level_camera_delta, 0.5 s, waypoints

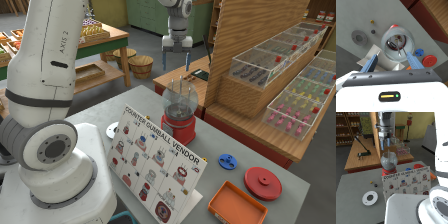R 39 330 709, -1 100 0, 100 1 -1, 84. Base. Camera 722, 1 63 78, 100 -2 0

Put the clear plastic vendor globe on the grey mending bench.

R526501488501499499500 B500500500
